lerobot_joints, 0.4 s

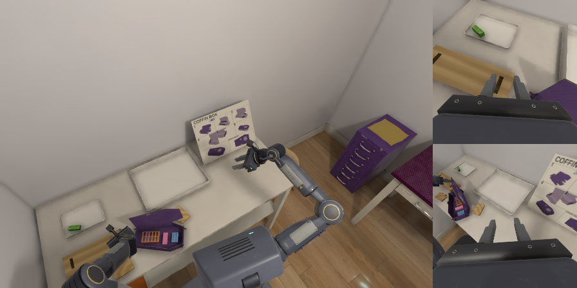R joints 91 44 111 93 142 -67 -32, 471 -341 325, 54 48 -69, 67 -74 0, 40. L joints 21 30 17 122 51 -36 121, 527 291 92, 67 22 -71, 31 -95 0, 38. Torso joints 451. Base. Camera -94 131 1319, 55 -34 -76, -50 -87 3
{"right_j1.pos": 90.8, "right_j2.pos": 44.0, "right_j3.pos": 110.5, "right_j4.pos": 92.8, "right_j5.pos": 141.9, "right_j6.pos": -66.7, "right_j7.pos": -32.4, "right_grip.pos": 36, "left_j1.pos": 21.0, "left_j2.pos": 30.5, "left_j3.pos": 17.3, "left_j4.pos": 121.5, "left_j5.pos": 51.1, "left_j6.pos": -36.0, "left_j7.pos": 121.1, "left_grip.pos": 35, "t1.pos": 451.0, "forward.pos": 0.0, "left.pos": 0.0, "turn_left.pos": 0.0}

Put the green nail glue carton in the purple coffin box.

{"right_j1.pos": 90.8, "right_j2.pos": 44.0, "right_j3.pos": 110.6, "right_j4.pos": 92.8, "right_j5.pos": 141.9, "right_j6.pos": -66.7, "right_j7.pos": -32.4, "right_grip.pos": 36, "left_j1.pos": 15.5, "left_j2.pos": 43.2, "left_j3.pos": 11.5, "left_j4.pos": 93.6, "left_j5.pos": 77.9, "left_j6.pos": -46.2, "left_j7.pos": 110.9, "left_grip.pos": 35, "t1.pos": 450.9, "forward.pos": 0.0, "left.pos": 0.0, "turn_left.pos": 0.0}
